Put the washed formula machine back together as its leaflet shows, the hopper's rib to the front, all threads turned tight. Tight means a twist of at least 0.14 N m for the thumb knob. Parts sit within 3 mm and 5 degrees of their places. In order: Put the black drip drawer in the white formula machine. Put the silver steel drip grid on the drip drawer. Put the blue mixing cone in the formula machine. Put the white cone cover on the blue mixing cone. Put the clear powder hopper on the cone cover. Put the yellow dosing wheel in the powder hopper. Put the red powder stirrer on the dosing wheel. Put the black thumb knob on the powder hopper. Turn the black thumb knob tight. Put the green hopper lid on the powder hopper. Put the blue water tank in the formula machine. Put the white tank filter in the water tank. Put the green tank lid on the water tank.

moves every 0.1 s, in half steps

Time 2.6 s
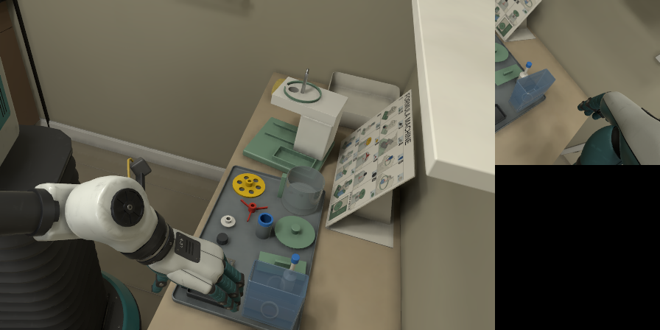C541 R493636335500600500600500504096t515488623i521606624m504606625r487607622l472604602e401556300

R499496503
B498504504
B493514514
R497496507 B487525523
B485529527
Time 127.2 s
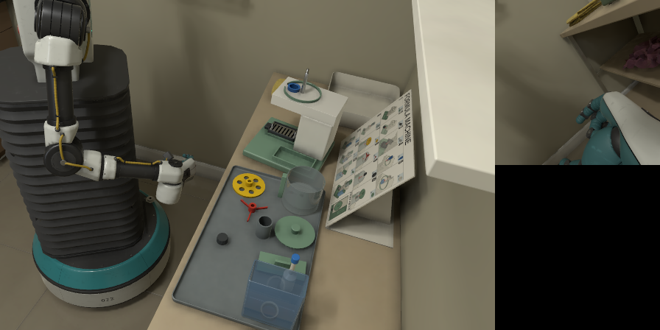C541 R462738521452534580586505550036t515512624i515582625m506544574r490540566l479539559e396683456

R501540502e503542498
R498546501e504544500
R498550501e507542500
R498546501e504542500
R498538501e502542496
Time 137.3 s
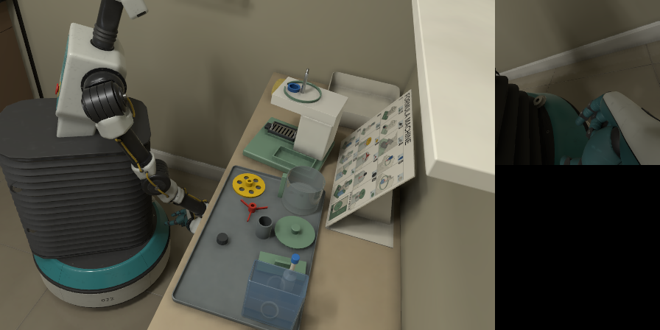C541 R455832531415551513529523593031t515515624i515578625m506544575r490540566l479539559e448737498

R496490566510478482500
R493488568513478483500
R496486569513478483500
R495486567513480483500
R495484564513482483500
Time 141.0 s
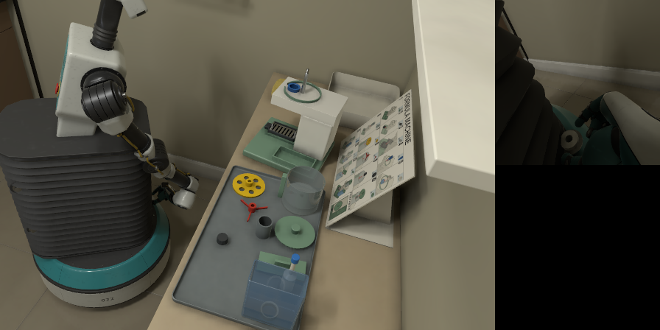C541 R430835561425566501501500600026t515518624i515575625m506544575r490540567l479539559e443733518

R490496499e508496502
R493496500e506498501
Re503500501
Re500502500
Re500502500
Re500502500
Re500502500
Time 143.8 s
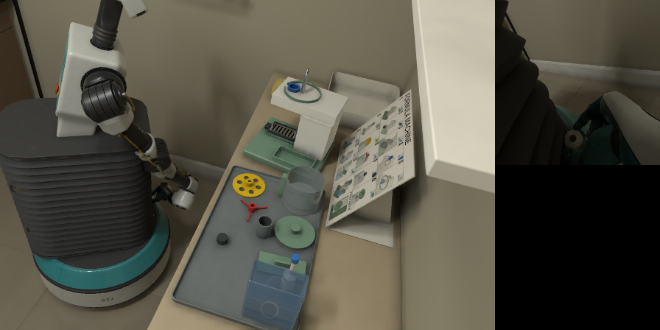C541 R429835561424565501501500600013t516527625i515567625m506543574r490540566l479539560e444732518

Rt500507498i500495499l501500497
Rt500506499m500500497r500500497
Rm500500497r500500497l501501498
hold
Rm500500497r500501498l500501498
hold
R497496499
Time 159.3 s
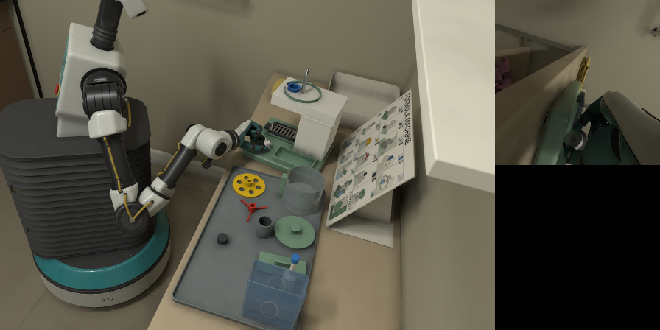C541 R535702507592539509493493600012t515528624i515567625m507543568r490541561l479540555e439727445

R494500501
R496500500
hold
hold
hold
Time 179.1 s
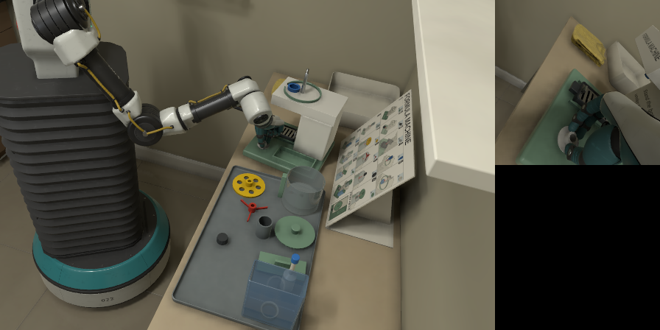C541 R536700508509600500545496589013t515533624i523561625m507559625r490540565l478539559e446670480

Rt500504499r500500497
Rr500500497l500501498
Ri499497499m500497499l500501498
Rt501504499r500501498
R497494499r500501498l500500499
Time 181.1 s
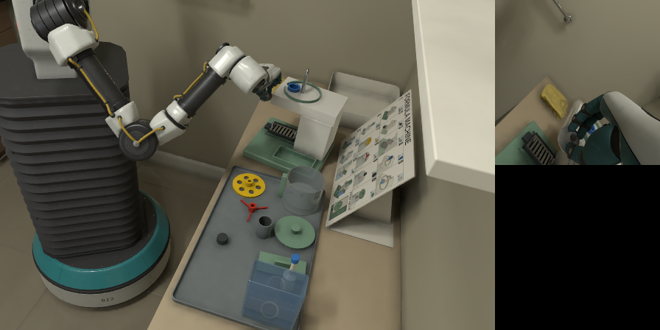C541 R531652509530591529515466593012t515533624i524561625m506559625r490543558l479541552e449660452

R543456553471476506500
R542462549470478509500
R543466546471478511500
R546472544473476510500
R545476542475476509500
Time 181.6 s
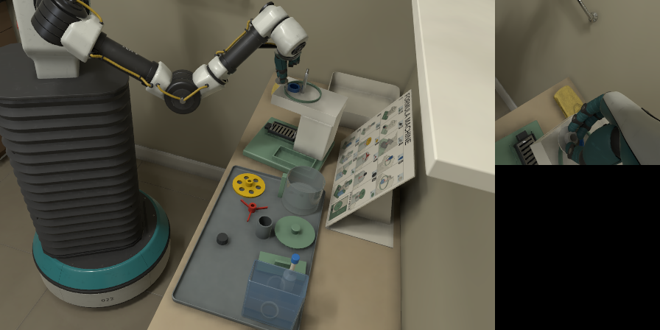C541 R544644520518598511496490599012t515533624i524561625m506559625r490543558l479541552e471643485

R542482537481478507500
R540488530484480505500
R536498524488484503500
R533512522492488503500
R527526516496492500500
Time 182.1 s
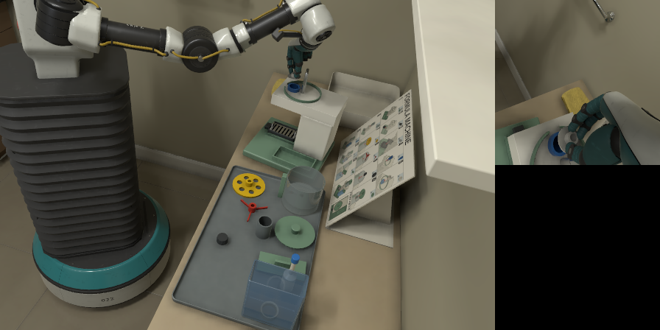C541 R554645527511599502481500598012t515533624i524561625m506559625r490543558l479541552e480618498

R516530507497496499500
R504526502
R498516501
hold
hold
R496496500
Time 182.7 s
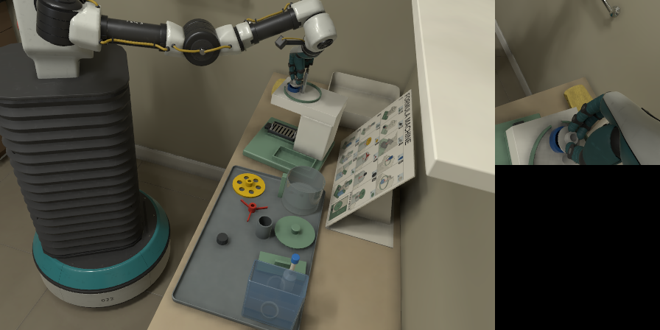C541 R555650527512599501480501598012t515533624i524561625m506559625r490543558l479541552e481614500

hold
R494496501t501505499
R494498501
R492498503
R492498503
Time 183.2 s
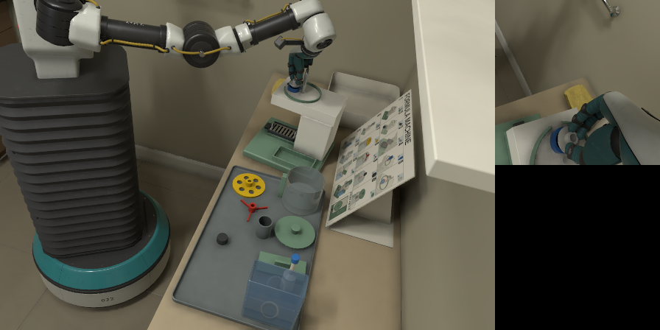C541 R555650528512599501480501598012t515533624i523561625m506558625r490543558l479541552e480615500

R492500503
R494500501
R496502500
R496502500
R496504500
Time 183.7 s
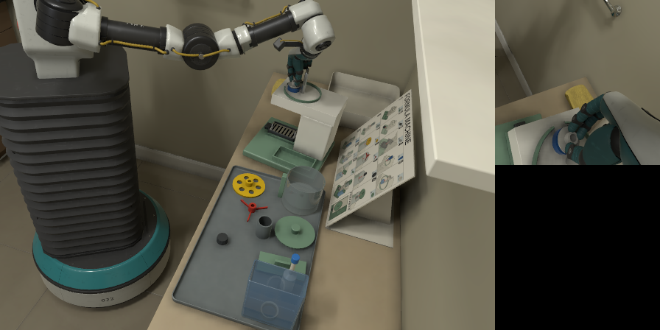C541 R555652528512599501480501598012t515533624i523561625m506558625r490543558l479541552e480617500

R496504500
R496506500
R497504502
hold
hold
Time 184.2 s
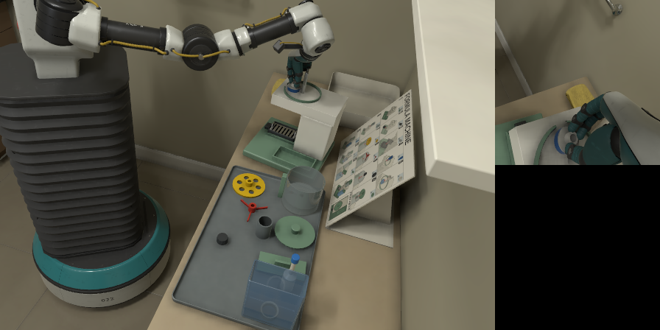C541 R555653528511599501480501598012t515533624i523560625m506558625r490543558l479541552e480617500

hold
R496498500
Rt500505499m500499499
Rt500502500i500499500m500499500
Rt500499500i500501500m500501500
Rt500497500i500504500m500503500
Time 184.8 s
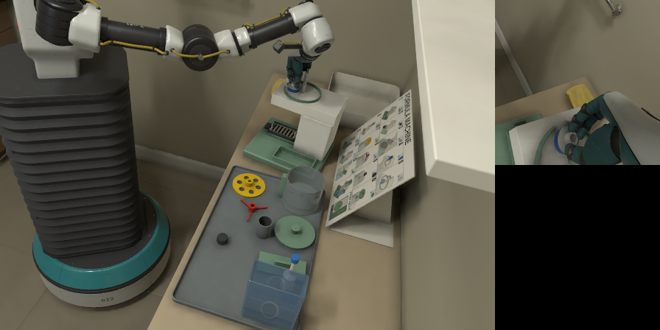C541 R555653528512599501480501598014t515531625i523561625m506559625r490543558l479541552e480618499

Rt500495500i500506500m500505500
Rt500494500i500507500m500508500r500498503l500499502
Rt500497500i500507501m500506500r500498504
Ri500506501r500499502l500499505
R497494502i501505501r500500502
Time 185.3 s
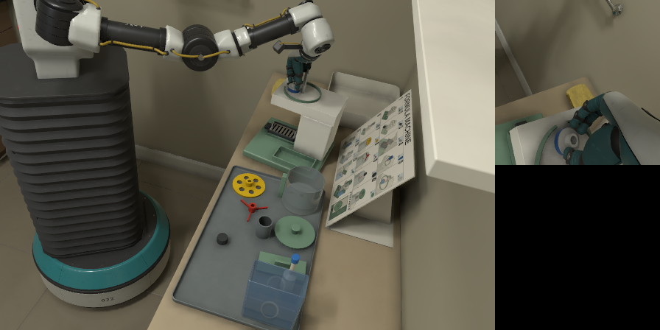C541 R555653527511599501480501598027t515526625i523570626m506567625r490541561l479540556e480618499

R497478502i500499500r500500502l500499504
R496458500t500494500i500503500m500506500l500500502
R494432494502504499500t500482500i500514500m500517500r500500502
R492414484503510501500t500471500i500527500m500527500r500500502l501500501
R490406473507520503500t501471499i500529499m500532500
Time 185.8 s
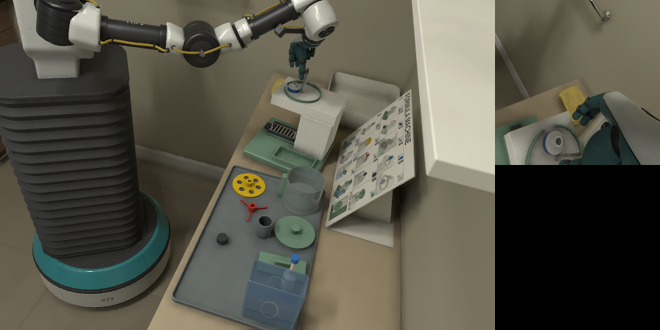C541 R554639525511599502485500599071t515504625i524591626m506589626r490541564l479539559e481615498

R491404463509530506500t501480499r500500502
R492414453511536507500t500488498
R497430446513538506500i500504499
R502458435511536507500
R507484428512534509500
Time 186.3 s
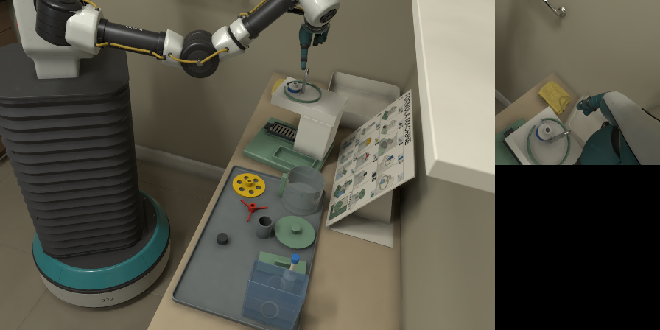C541 R554622511507599509517490598096t515488623i524606624m506606625r490541566l479539560e482616487

R507516425512534509500
R510542425511536507500
R512562432508538509500
R511570434506538510500
R511574439501538509500
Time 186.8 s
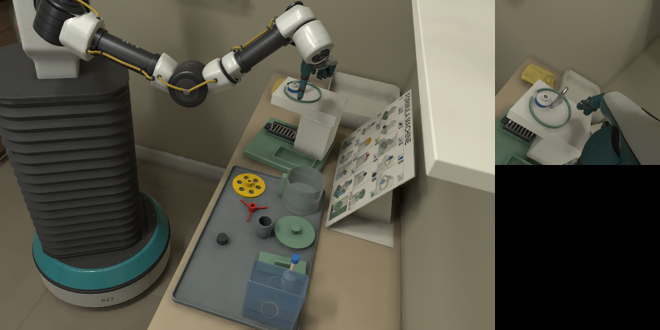C541 R557636492503599516550485585096t515488623i524606624m506606625r490541566l479539560e478628472

R511578439498538508500
R510582437494538509500
R509584435489536509500
R508582434487536506500
R508582434486536504500
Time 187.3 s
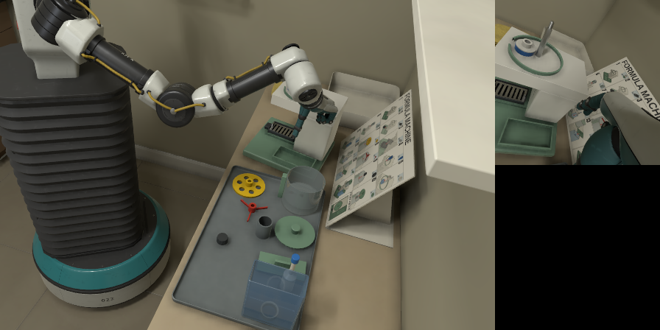C541 R561659474500600508577495564096t515488623i524606624m506606625r490541566l479539560e471639464

R505578433487534501500
R503570432488528500500
R500558439491520501500
R499548449493512500500
R498536466
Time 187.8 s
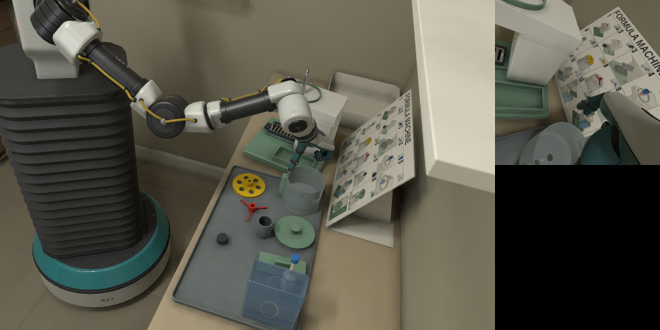C541 R562676458500600500587500549096t515488623i524606624m506606625r490541566l479539560e466645459

R496524479499502498500
R496512493
hold
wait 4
Rt500499500i500501500
Rt500494497i499508496m500505497r499500503l500500501
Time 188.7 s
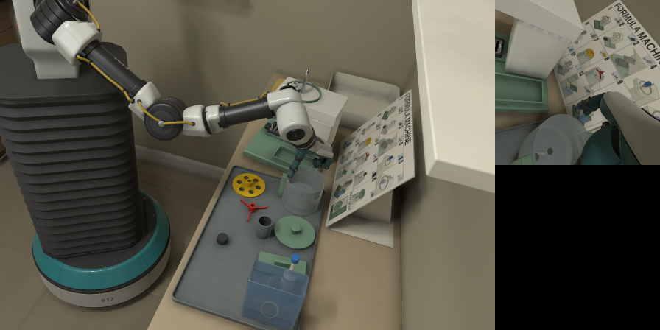C541 R562679456500600500588500548096t515487623i524606624m506606625r490541566l479539560e465646458

Rt500486492i498514492m499511493r498508528l500500515
Rt502481487i498520487m499520487r495543548l497519540
Rt501483486i498519485m498519486r495582535l492561539
Rt503489491i499511490r496581508l490581510
Rt499495496i500506494r502549490l493563486
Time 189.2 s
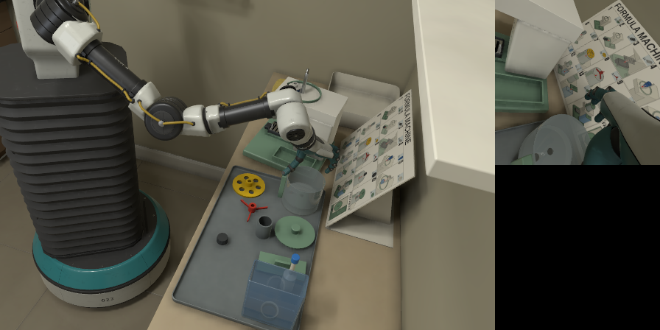C541 R562679456500600500588500548096t517465608i521628609m504628610r485614613l472594604e465646458

Rt498498498m500502498r503517491l499527484
Rl500509491
R497502499t499508507i500487510m500488510r501489509l503496504
R496516500500502500500t500512510m500488510l502495505
R496528500498504501500i500492505m500489508
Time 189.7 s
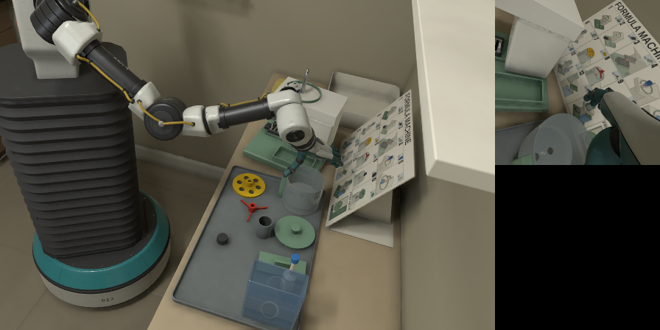C541 R562680456500600500588500548096t515470612i521621615m504622616r488622612l471618591e464646458

R496534500i500498501m500499500r500496503l500496503
R496530500t500498498i500497501m500500499l500498502
R496524500t500495496i500498501m500499501
R497514502t500499499i500499501
hold
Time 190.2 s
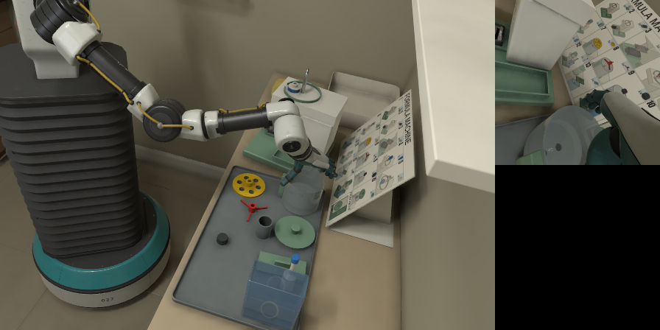C541 R561688456500600499588501547096t515472613i521617617m504618618r488618615l472615594e463648459

hold
Rt500504502i500495503m500495503r500495503l500495504
Rt500504503
Rt500504503i500495503m500495503r500495503l500495504
Rt500504503i500496503m500496503r500496503l500496503
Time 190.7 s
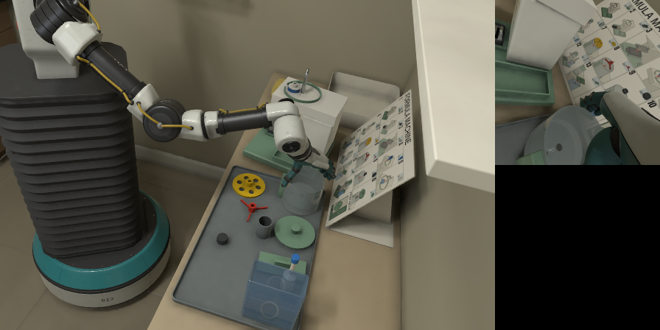C541 R561688456500600499588501547096t515477617i521612620m504613621r488613618l472610598e463648459

Rt500504502i500496503m500496503r500496503l500496503
Rt500504502i500495503m500495503r500495503l500493504
Rt500506503i500493503m500494502r500494502l500494504
Rt500505503i500493503m500494501r500494501l500497502
Rt500505502i500499500m500495500r500495500
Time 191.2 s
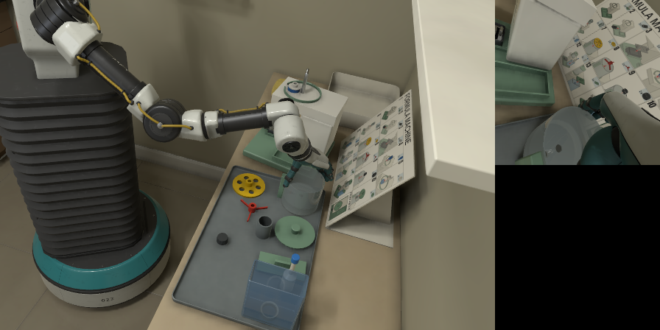C541 R561688456500600499588500547096t515483621i521606624m504605625r488605622l472602604e463648459

Rt500503501i500499501m500499500r500495500l501498501
Rt500512503i500496502m500498501
Rt500518504i500490503m500495501
Rt500521504i499487504m500493501r500497501
R498498501m500492501r500496501
Rt499518503
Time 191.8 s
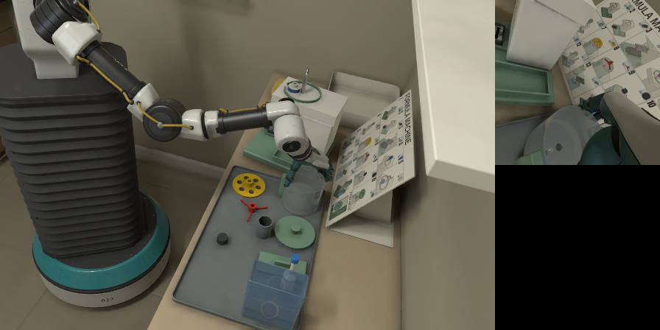C541 R561688456500600499588501547096t516487622i521607624m504606625r487602622l472600604e464648459

hold
Rt498518503i500486504
R497496502
R497482502
R498462504
R497432511t497517503i499486504r501496501
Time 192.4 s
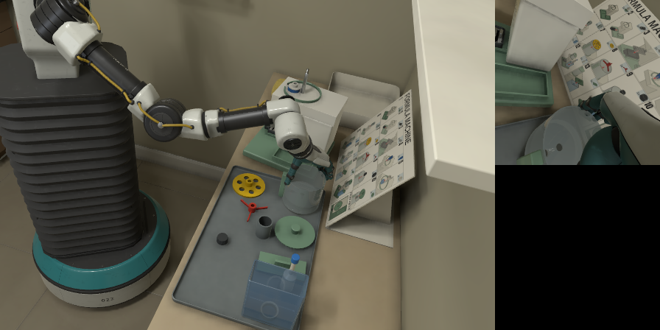C541 R561685456499600499588501547096t516487622i521607624m504606625r487602622l472600604e464648459

R497412521
R495398534503500501500
R496392543
R495392548502502503500
R492394552
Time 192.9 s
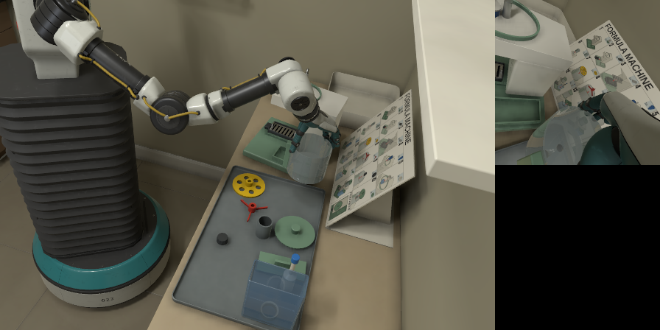C541 R561660465499600501589501546096t515486622i521606624m504606625r488602622l472600604e468642462

R492396555
R490396556499500503500
R488396560499502503500
R488398564501504502500
R488404568500506500500
